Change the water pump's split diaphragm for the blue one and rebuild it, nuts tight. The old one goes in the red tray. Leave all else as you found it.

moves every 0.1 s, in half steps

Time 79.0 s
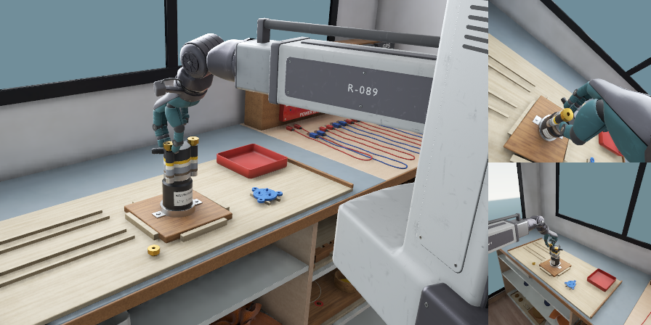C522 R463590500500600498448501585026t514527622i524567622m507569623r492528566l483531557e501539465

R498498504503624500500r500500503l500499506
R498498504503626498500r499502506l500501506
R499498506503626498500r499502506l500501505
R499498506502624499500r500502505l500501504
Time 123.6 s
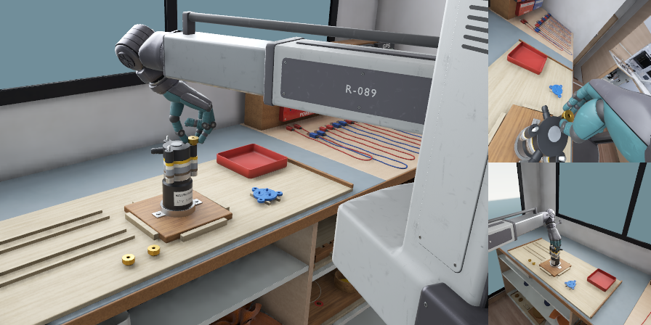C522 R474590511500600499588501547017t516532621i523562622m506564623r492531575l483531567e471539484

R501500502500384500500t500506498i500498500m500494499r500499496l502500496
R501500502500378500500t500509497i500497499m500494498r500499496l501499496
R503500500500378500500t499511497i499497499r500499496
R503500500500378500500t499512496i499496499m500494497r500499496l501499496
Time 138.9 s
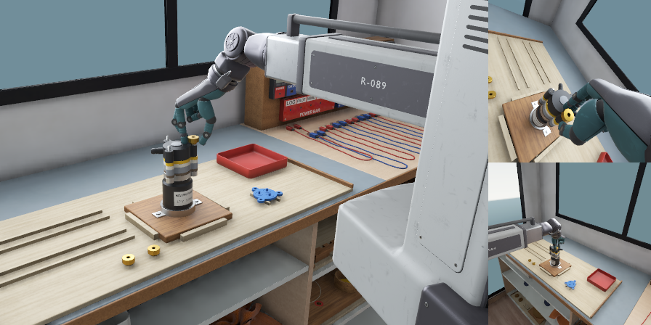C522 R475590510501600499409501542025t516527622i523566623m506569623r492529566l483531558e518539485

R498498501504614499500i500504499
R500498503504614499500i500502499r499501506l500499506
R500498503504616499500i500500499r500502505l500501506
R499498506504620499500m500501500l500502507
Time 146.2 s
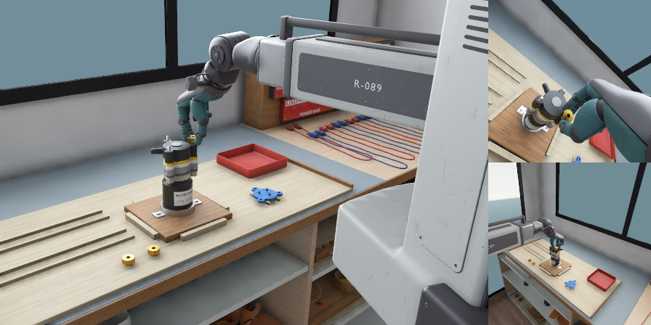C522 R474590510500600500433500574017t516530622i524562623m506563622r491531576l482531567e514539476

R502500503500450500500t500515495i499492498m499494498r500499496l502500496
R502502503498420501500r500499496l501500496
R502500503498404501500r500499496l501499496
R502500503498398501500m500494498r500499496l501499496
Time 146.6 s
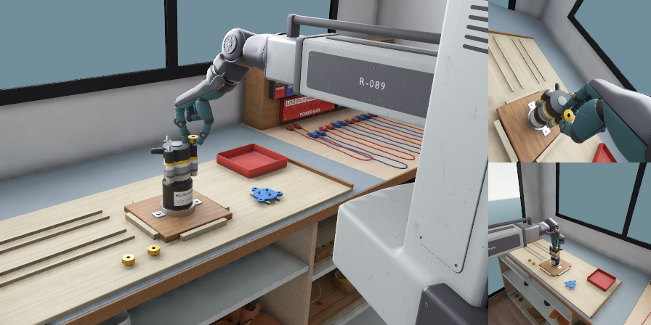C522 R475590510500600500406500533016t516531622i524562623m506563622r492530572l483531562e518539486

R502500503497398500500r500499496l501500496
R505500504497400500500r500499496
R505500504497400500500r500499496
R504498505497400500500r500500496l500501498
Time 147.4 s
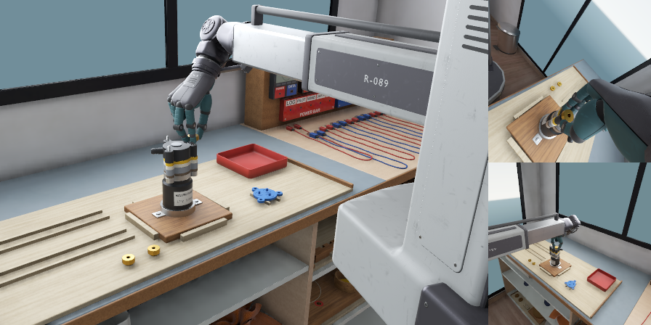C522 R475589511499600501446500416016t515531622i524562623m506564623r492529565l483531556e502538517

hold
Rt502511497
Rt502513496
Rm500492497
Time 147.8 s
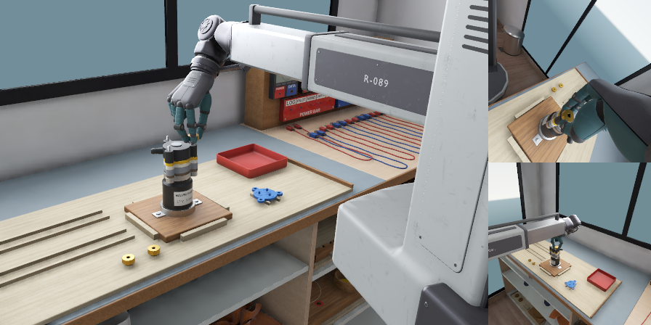C522 R475589511500600500448500415016t515531622i524562623m506564623r492529564l483531556e502538517

hold
R501498502500504500500t502509497i499494498m500494498
R501496502500534500500t502510497i498493499
R503492500500568500500t502509497
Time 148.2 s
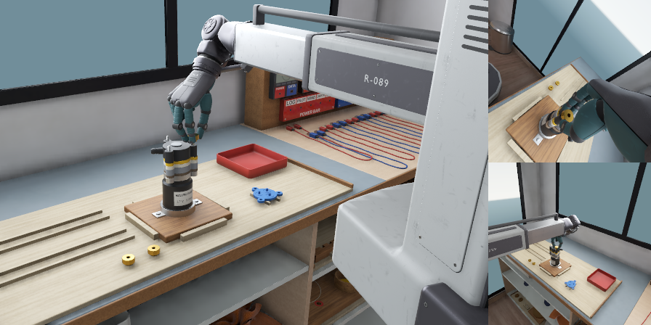C522 R475588511500600500434500425017t515531622i524562623m506564623r492529564l483531556e504538516

R503488500500586500500t501510497
R501484502501582502500t501511496i499492498
R500480500501554502500t502514495m500494497
R500474497501522502500t502515495i499492498
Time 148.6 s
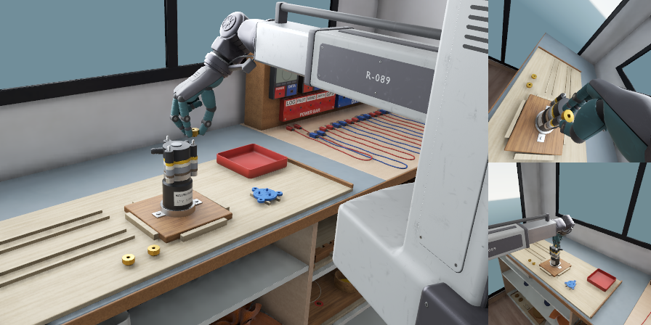C522 R475585510500600500407500463016t515531622i524561623m506563622r492529564l483531556e514535505

R493464490501510502500
R485460476500514500500t501510497i499495499m499496499
R472468454500522500500
R459478433500530500500
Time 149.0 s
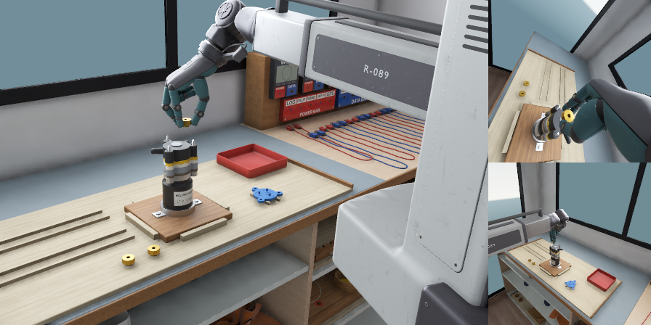C522 R470578503500600500403500475017t515531622i524561623m506564623r492529564l483531556e513529497

R450494418501540502500t502510497i499494498m500495498
R446508411501548502500t502512497i499493499m500494498
R447522410501552502500t502513496i499492498m500493498
R448532414501556502500t502514495
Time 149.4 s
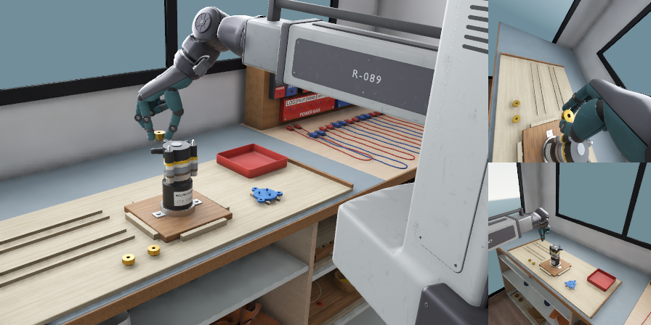C522 R459580484500600500401500510016t515531622i524561623m506563623r492529564l483531556e507530473

R450542418501558502500i498492498m500493497
R450548420501560502500
R453556425501560502500
R456560428500560503500
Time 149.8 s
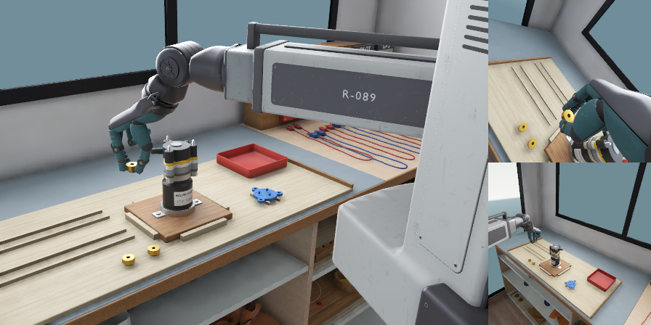C522 R449591467500600501414500551016t515531622i523561623m506563622r492529564l483531556e498539448

R458568434500560503500
R461576439501560502500
R467584447500556500500
R472590454498552501500
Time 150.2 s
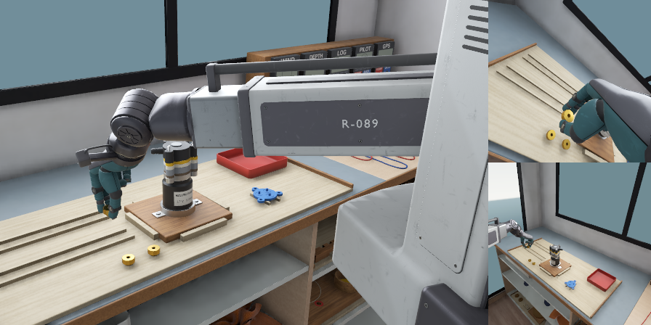C522 R441609454500600500442500582016t515531622i523561623m506563622r492529564l483531556e485552430

R477592465500548503500
R482586476501540502500
R489574485500530500500
R494562492498522501500
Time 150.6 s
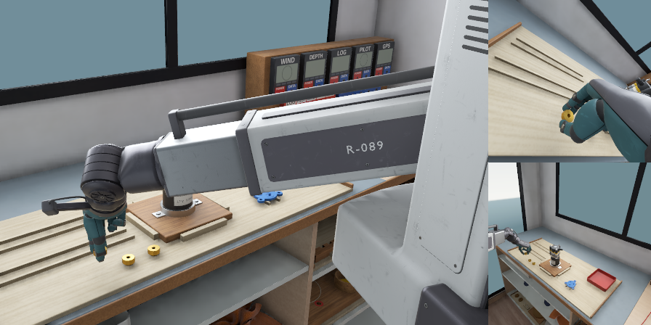C522 R437626449500600501466499594016t515531622i523561623m506563622r492529564l483531556e475568421

R498546497498514501500
R500534500499508498500t502512496m500494498
R501524502499504498500t502511497i499493499m500495499
R501516502t501509498i499494499m500496499
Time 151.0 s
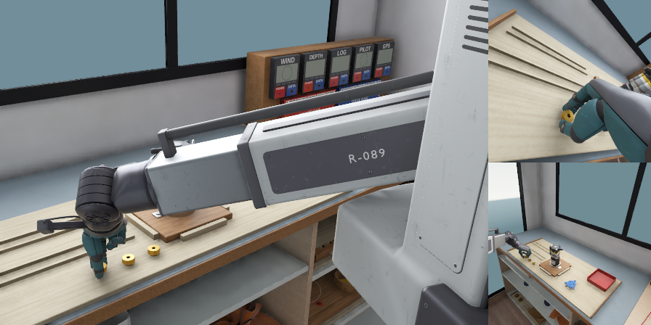C522 R437633448500600500471500596016t516531622i524561623m506563623r492529564l483531556e472575420

R501508502t501509497
R501504502t501510497
Rt502511497
hold
Rt502512497m499495498
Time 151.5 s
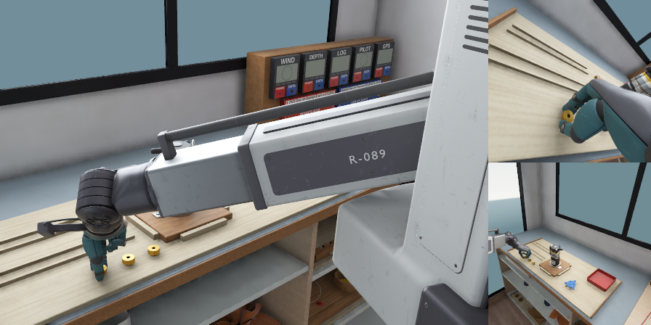C522 R437634448500600500471500596017t515530622i523561623m506563623r492529564l483531556e472576420

Rt502513496i499494499m499494498
Rt502511497i499495499m500495498
Rt501504499i500498500m501499500r500500499
Rt500499500i500501500m501501500r500501500
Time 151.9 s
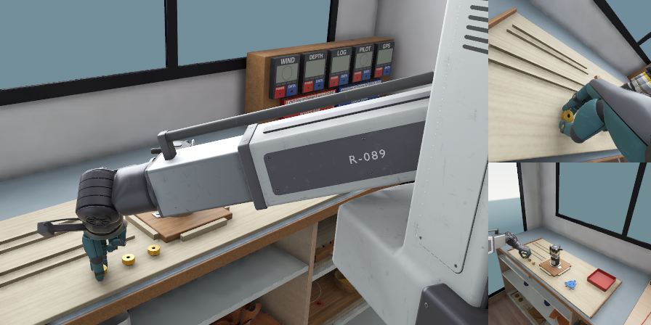C522 R437634448500600500471500596017t515530622i524561623m506563623r492529564l483531556e472576420

Rm500501500r499500500
Rt500499500i500501500m500501500r500500499
R502498503t500498500m500501500r500500499
R502490503t500496500i500503500m500503500r501500500l500500501
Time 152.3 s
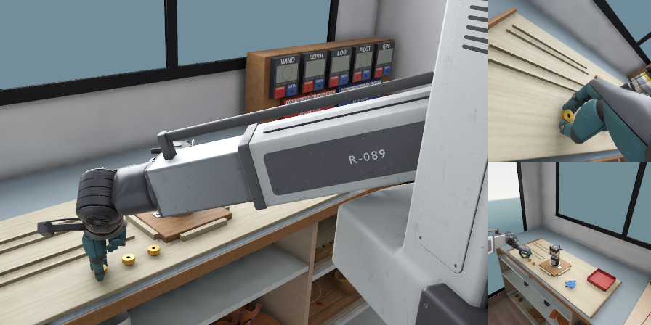C522 R437634448500600500471500596020t515529622i524563623m506565623r492529565l483531556e472576420

R501476502t500492500i499509500m500506500r500500503l500499504
R502464503t500491500i500511500m500509500r499501507l500499507
R502446506500498500500t500490500i500512500m500511500r499501505l499500506
R504432509500494500500t500490500i500511500m500511500l499501509
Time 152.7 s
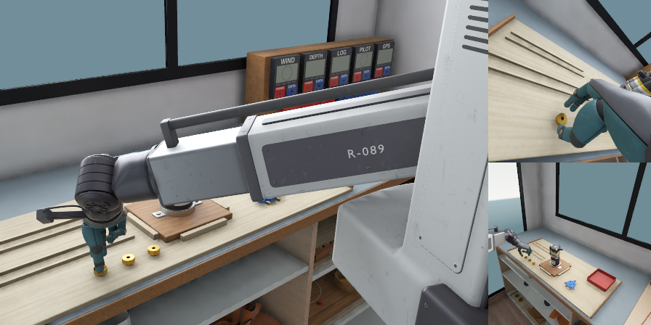C522 R437627449500600500471500596039t515520622i524574623m506574623r492529571l483531562e473569420

R508414519500490500500t500489500i500511500m500511500r500501503
R514404529500488500500t500489500i500511500m500511500r500501503l500501504
R520400545500486500500t500489500i500511499m500511500r500501503l501501502
R525404556500484500500t500489500i500511499m500511500r500501503l501501502
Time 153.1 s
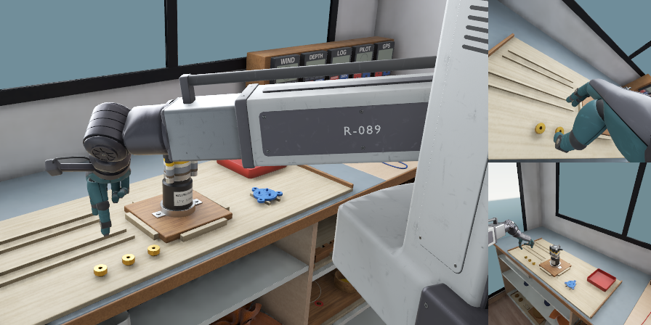C522 R440607454500600500463500593066t515507622i524588623m506588623r492531575l482532567e478553425

R531412567500482500500t500491500i500509498m500509500l500501503
R535420576500482500500r500500502
R539430585500482500500
R543438590500482500500l501500501
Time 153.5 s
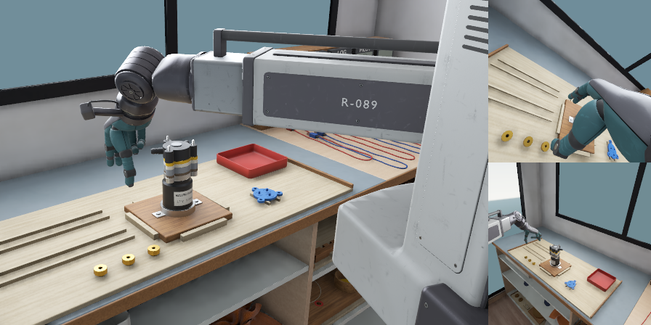C522 R447590469500600500451500587083t515498622i524596621m507597623r492531578l481532570e487539439

R545448596500482500500
R544458599500482500500
R547468602500484500500
R548476604500486500500
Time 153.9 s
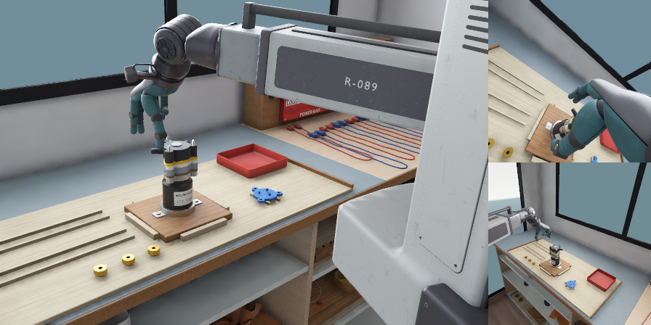C522 R456580490500600500440500580084t515498622i524597621m507597623r492531578l482532570e497531458

R546488598500488500500
R542502588500490500500
R530516565502494499500
R517526537502496499500
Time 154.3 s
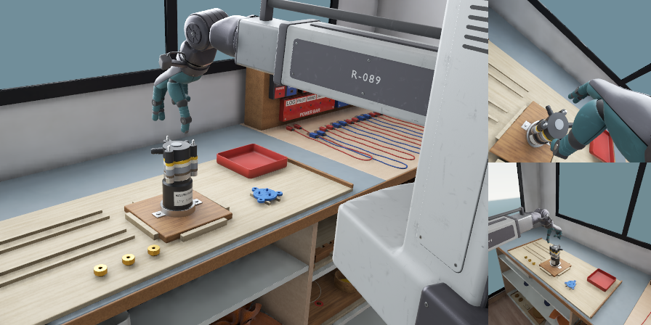C522 R464580508500600500434500575084t515498622i524597621m507597623r492531578l482532570e504531474

R509526516
R505518506
R502508503
hold
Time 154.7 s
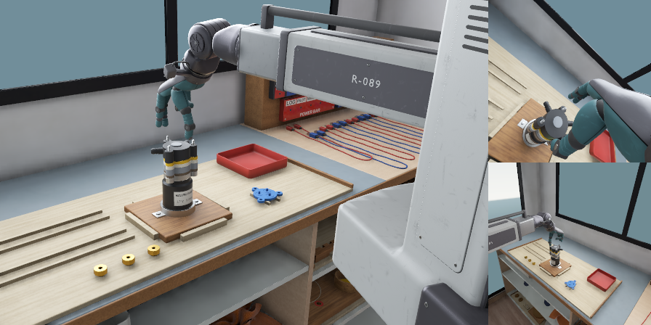C522 R465584510500600500433500574084t515498622i524597621m507597623r492531578l482532570e505534476

hold
hold
R501500502
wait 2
R501500502
Rt500498500i499502500m499502500r499501506l500501502
Rt500496500i499505499m499504500r498508523l498505515
Rt500493500i498506498m498506500r496536541l494523531
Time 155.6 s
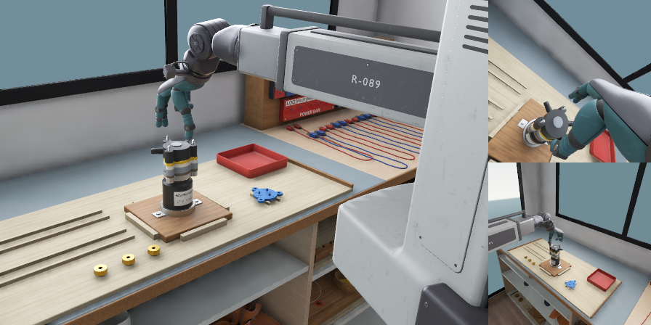C522 R465584510500600500433500575087t515496622i523598621m506599623r491532586l482533574e505534475

Rm498506500r497561536l491553530
Ri499503499r498563518l491557516
Rr500536503l495543500
Rr500516498l499521495
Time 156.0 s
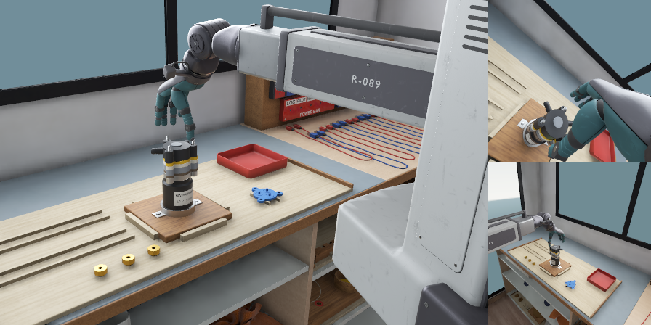C522 R465584510500600500433500575093t515491622i522603619m504604623r488597621l472590603e505534475

Rr500508498l501509496
R501506502t500503500i500497501m500497500r500501498l500502499
R501518502t500504500i500496502m500496500r500498499l500498501
R498530501t500505500l500498501
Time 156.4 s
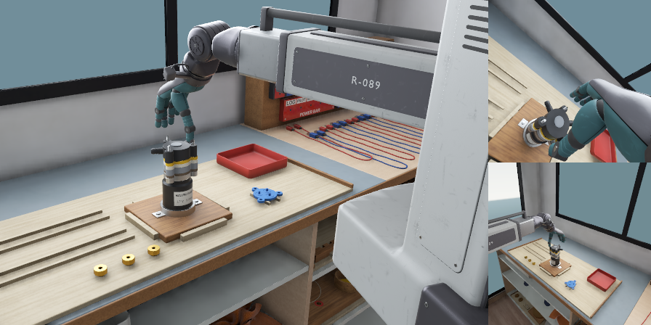C522 R465586509501600500433500575093t515493622i522601620m504602623r488601619l472598600e504536475

R500534503t500504499i500496501m500497499r500497500l501500500
R501532502498502501500t500504500i500497501m500497500l500499500
R501528502t500501500i500499500m500501500
R501520502t500507501i500497501m500499500
